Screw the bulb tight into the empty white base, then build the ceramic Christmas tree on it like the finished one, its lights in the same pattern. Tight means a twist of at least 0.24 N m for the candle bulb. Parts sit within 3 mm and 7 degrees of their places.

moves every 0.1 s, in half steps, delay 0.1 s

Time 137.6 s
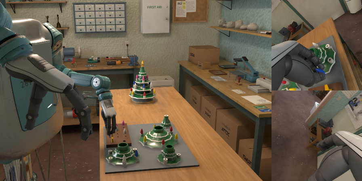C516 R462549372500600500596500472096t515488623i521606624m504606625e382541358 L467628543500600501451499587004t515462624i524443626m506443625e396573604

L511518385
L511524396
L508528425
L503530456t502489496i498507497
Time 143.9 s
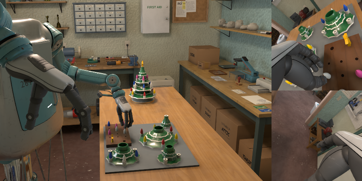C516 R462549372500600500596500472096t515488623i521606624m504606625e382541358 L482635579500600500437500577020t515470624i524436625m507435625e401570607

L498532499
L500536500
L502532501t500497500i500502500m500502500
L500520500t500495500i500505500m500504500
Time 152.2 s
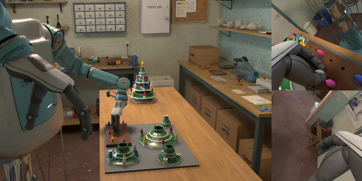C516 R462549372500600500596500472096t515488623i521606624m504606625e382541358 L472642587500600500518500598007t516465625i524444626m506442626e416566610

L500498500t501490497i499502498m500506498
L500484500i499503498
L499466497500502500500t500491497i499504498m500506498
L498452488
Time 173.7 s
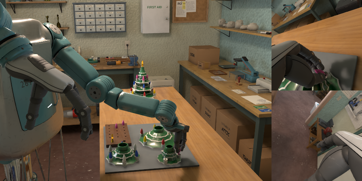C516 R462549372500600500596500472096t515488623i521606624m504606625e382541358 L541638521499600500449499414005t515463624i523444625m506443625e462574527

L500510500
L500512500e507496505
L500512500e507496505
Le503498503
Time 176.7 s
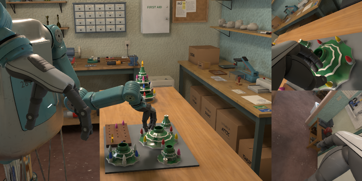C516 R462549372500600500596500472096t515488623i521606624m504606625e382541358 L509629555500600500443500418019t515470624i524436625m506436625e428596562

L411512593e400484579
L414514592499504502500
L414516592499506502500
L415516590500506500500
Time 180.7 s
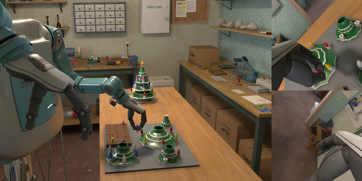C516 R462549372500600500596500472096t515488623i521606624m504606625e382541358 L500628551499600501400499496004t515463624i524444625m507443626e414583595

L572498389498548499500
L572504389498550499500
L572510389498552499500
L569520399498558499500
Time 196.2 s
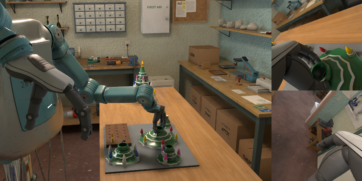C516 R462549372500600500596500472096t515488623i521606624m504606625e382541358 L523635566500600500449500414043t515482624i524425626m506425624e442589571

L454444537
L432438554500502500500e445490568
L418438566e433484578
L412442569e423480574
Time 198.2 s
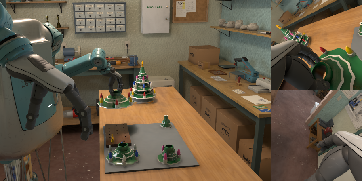C516 R462549373500600500596500472096t515488623i521606624m504606625e382541359 L470602609500600500446500416042t516482624i524425625m507425625e388576600

B492521501
B489527501
B487533500
L499498502 B485538500
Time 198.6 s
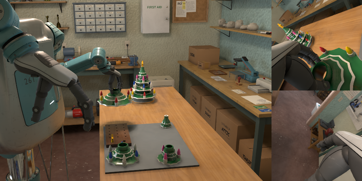C516 R461549384500600500596500472096t515488623i521606624m504606625e381541368 L469602620500600500446500416042t516482624i524425625m507425625e387575610

B483542501
B481546501
B479551501
B478555501
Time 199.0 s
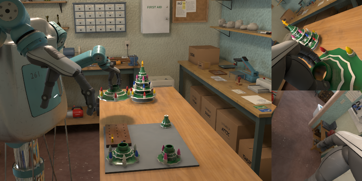C516 R459549406500600500596500472096t515488623i521606624m504606625e379541388 L467602642500600500446500416042t516482624i524425625m507425625e384575630

B477558501
B476560501
B475562501
B474564501
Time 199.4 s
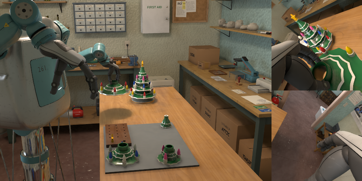C516 R457549435500600500596500473096t515488623i521606624m504606625e377541416 L463602671500600500447500415042t516482624i524425625m507425625e381575657

B474565501
B474565501
B473565501
B474564501
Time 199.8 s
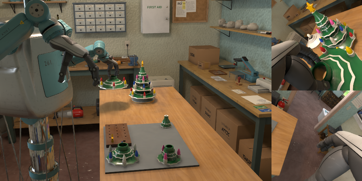C516 R454549466500600500596500473096t515488623i521606624m504606625e374541447 L460602702500600500447500415042t516482624i524425625m507425625e378575689

B475563501
B475561502
B476559502
B478556501
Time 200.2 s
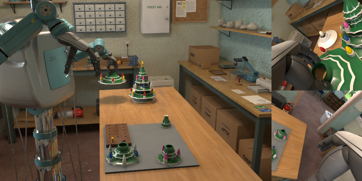C516 R451549497500600500596500474096t515488623i521606624m504606625e371541478 L455602733500600500447500415042t516482624i524425625m507425625e374576719

B479552500
B480548501
B482544501
B484539501
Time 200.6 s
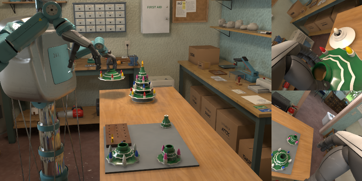C516 R448549522500600500597500474096t515488623i521606624m504606625e368541503 L452602758500600500447500415042t516482624i524425625m507425625e370576745

B486534500
B489529500
B491523500
B493517501
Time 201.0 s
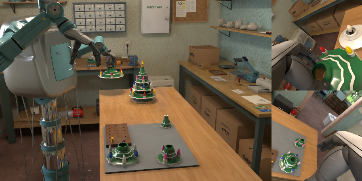C516 R446549538500600500597500474096t515488623i521606624m504606625e367541520 L450602774500600500448500415042t516482624i524425625m507425625e368576762

B495511501
B498505500
hold
hold
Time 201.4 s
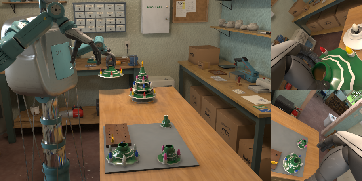C516 R446549542500600500597500474096t515488623i521606624m504606625e366541526 L449602778500600500448500415042t516482624i524425625m507425625e367576767

hold
hold
L542500503500502500500t502468491m499513497
L585502505500504500500
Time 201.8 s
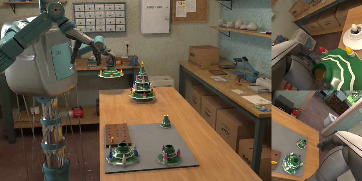C516 R446549542500600500597500474096t515488623i521606624m504606625e366541526 L450602778500600500448500415042t516482624i524425625m507425625e367576767

L608502508501504498500
L608504513e598490521
L605504514e599484518
L606506512e599482509
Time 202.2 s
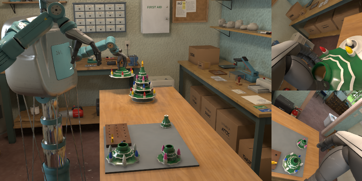C516 R446549542500600500597500474096t515488623i521606624m504606625e366541526 L473603780500600500446500416042t515482624i524425625m506425625e387575772

L609508511
L608510513
L604514513
L595516512
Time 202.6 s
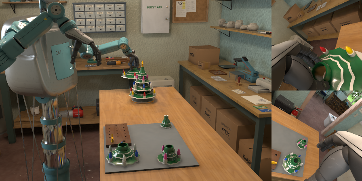C516 R446549542500600500597500474096t515488623i521606624m504606625e366541526 L495606783499600500446500416042t515482624i524425625m506425625e408572772

L572520506
L545522502
L520514500
L507504499
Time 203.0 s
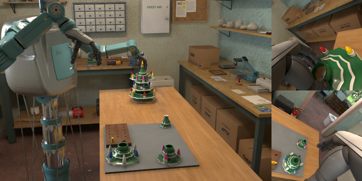C516 R446549542500600500597500474096t515488623i521606624m504606625e366541526 L509611784500600500446500416042t515482624i524425625m506425625e421570767

L501498498
hold
hold
hold
hold
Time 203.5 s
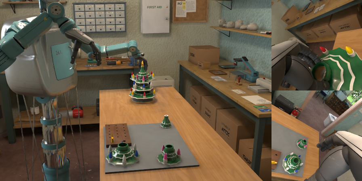C516 R446549542500600500597500474096t515488623i521606624m504606625e366541526 L509611784500600500446500416042t514482624i524425625m506425625e422571766

L499496497
Lt505468491m500513496
hold
hold
L500516500501500503500
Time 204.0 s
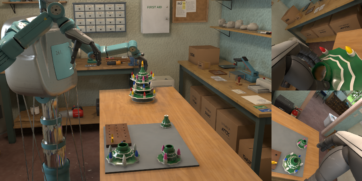C516 R446549542500600500597500474096t515488623i521606624m504606625e366541526 L509611784500600500446500416042t516482624i524425625m506425625e422571766

L501536498503498503500
L501546498504498502500
L500538500
L498522499
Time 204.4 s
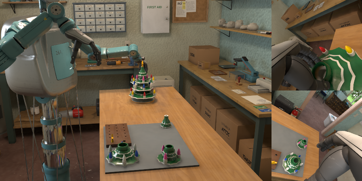C516 R446549542500600500597500474096t515488623i521606624m504606625e366541526 L509619784499600502446501416042t516482624i524425625m506425625e422573764

hold
hold
L500496500
hold
L499500502500502500500
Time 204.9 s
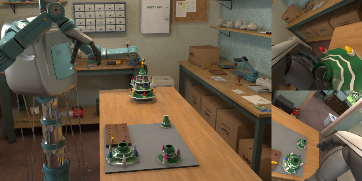C516 R446549542500600500597500474096t515488623i521606624m504606625e366541526 L509621784499600502446501416042t516482624i524425625m506425625e422574763

L499504502500504500500
L500508500t502468491
L500508500
L498508499
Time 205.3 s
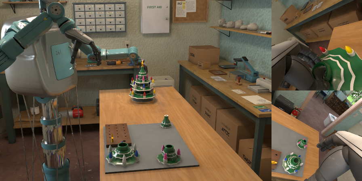C516 R446549542500600500597500474096t515488623i521606624m504606625e366541526 L509623784499600502445501417042t515482624i524425625m506425625e422574763

L498508499
L500508500
L500508500
L500508500
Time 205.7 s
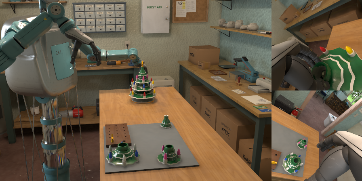C516 R446549542500600500597500474096t515488623i521606624m504606625e366541526 L509625784499600502445501417042t515482624i524425625m506425625e422574762

L498508499
hold
hold
hold
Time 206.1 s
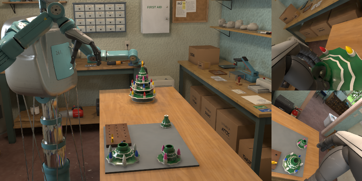C516 R446549542500600500597500474096t515488623i521606624m504606625e366541526 L509627784499600502445501416042t515482624i524425625m506425625e422575762

L500498500500498500500
L500500500500496500500t503476494i498515497m500510497
Lt501492499i499505499m500504499
Lt500501500i500499500m500499500
Lt500501500i500499500m500499500
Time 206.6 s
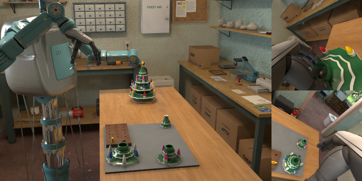C516 R446549542500600500597500474096t515488623i521606624m504606625e366541526 L509627784499600502446501416044t515483624i524425625m507425625e422575761

Lt500501500i500498500m500498500
Lt500501500i500498500m500498500
Lt500505500i500494500m500494500
Lt500508500i500492500m500492500
Lt500506500i500495500m500495500
Lt500502500
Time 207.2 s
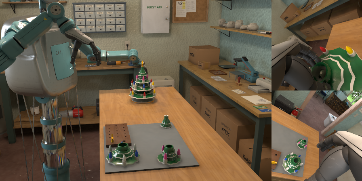C516 R446549542500600500597500474096t515488623i521606624m504606625e366541526 L509627784499600502446501416056t515489624i524418626m507418625e422575761

L500496500i499500500
L500480500
L499464497500502500500t500497500i500502500m500502500
L489462486498512499500t501492500i500503500m500504500
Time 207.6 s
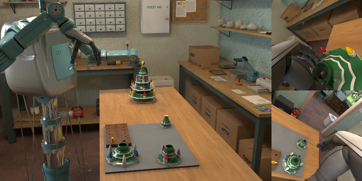C516 R446549542500600500597500474096t515488623i521606624m504606625e366541526 L509625784499600502446501416060t515491624i524416626m507416625e422575762

L473470473498524499500t500498500i500502500m500501500e459490534
L455480454500532500500e439494539
L439492436500534500500m500499500e427498536
L427502424499534502500e422502527
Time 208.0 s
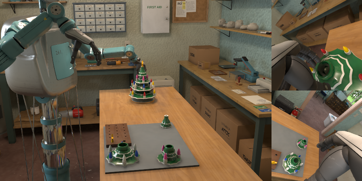C516 R446549542500600500597500474096t515488623i521606624m504606625e366541526 L504618779500600502434501425054t515487624i524418626m507418625e414573768

L422506420497534501500e423502521
L420510419497532501500e426502513
L420512419499530502500e432502509
L423514418500530500500e437500505
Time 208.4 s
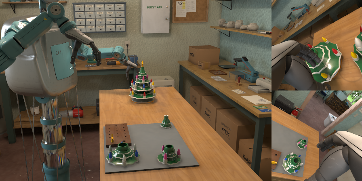C516 R446549542500600500597500474096t515488623i521606624m504606625e366541526 L487619762500600502418501443056t515489624i524418626m507418625e398574773

L423516418497530501500e439498504
L426516421497532501500e444494504
L431516428499534502500
L444512443499534502500
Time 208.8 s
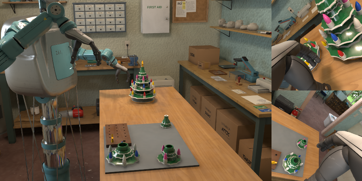C516 R446549542500600500597500474096t515488623i521606624m504606625e366541526 L471622745501600501407501463056t515489624i524418626m507418625e385573774

L460510458497528501500
L479506478498516499500
L494502493500506500500
hold
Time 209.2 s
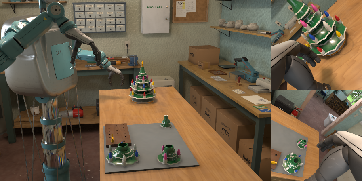C516 R446549542500600500597500474096t515488623i521606624m504606625e366541526 L462624735501600501402501482056t515489624i524418626m507418625e379571775

hold
hold
hold
L501500503
hold
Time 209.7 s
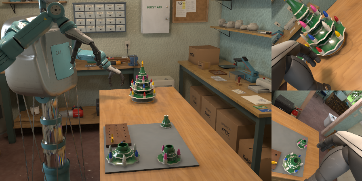C516 R446549542500600500597500474096t515488623i521606624m504606625e366541526 L462624735500600501402501483056t515489624i524418626m507418625e379571775

hold
hold
B501498500
B503494500
B505489500
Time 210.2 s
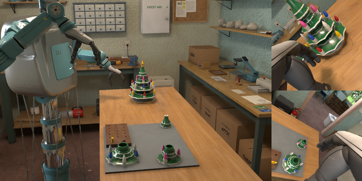C516 R446549541500600500597500474096t515488623i521606624m504606625e366541526 L462624735500600501402501482056t515489624i524418626m507418625e379570775

B507482500
B510476500
B513471500
B515466500
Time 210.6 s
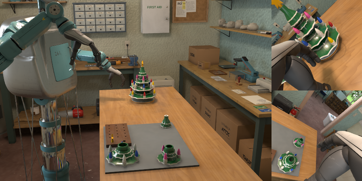C516 R447549532500600500597500474096t515488623i521606624m504606625e367541518 L463624726500600501402501483056t515489624i524418626m507418625e380570767

B517461500
B518456501
B520452501
B522448500
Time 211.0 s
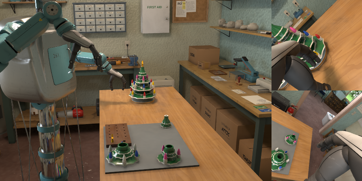C516 R450549512500600500597500474096t515488623i521606624m504606625e370541499 L466624706500600501402500482056t515489624i524418626m507418625e383570748

B524444500
B525442500
B526440500
L500500500 B527438501
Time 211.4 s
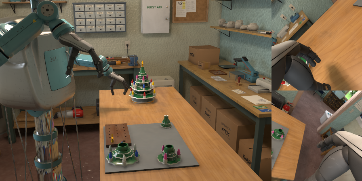C516 R454549485500600500597500474096t515488623i521606624m504606625e374541472 L470624678500600501402500482056t515489624i524418626m507418625e386570721

B527436501
B527435500
B528435500
B528436500
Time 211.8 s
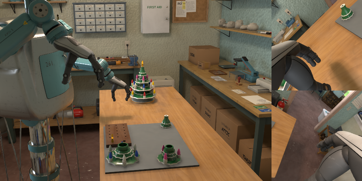C516 R459549454500600500597500474096t515488623i521606624m504606625e378541442 L474624647500600501402501482056t515489624i524418626m507418625e390570691

B527437501
B526438501
B526440500
B525443500
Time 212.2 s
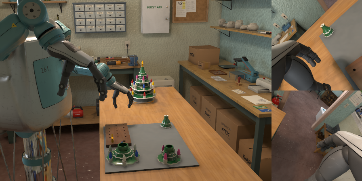C516 R463549423500600500597500474096t515488623i521606624m504606625e383541411 L479624617500600501402501482056t515489624i524418626m507418625e395570660

B523446500
B521449500
B520453500
B518458501
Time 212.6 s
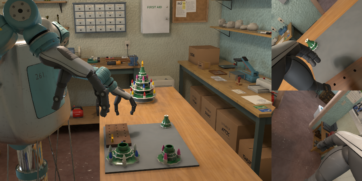C516 R467549397500600500597500474096t515488623i521606624m504606625e387541384 L483624591500600501402500482056t515489624i524418626m507418625e399570633

B516463501
B514468500
B512473500
B510478500
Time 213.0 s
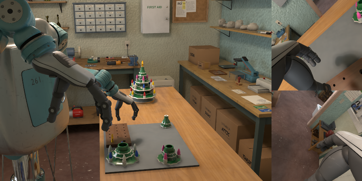C516 R470549380500600500597500475096t515488623i521606624m504606625e390541366 L485624574500600501402501482056t515489624i524418626m507418625e401570615

B507484500
B504490500
hold
hold
